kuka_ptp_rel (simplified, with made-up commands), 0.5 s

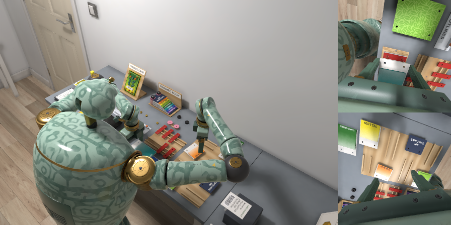R joints 124 65 -98 118 -118 118 -97, 453 -304 158, -1 -1 -100, -94 -35 1, 88. L joints 104 12 -90 125 125 -109 49, 337 0 76, 1 0 -100, 99 -16 1, 80. Torso joints 210. Base. Camera -339 -621 1096, 63 39 -67, 53 -85 0

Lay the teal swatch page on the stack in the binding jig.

L: PTP_REL {A1 -1.56, A2 0.03, A3 -1.05, A4 -0.06, A5 -2.23, A6 0.38, A7 -0.24}
L: GRIP(74.6)
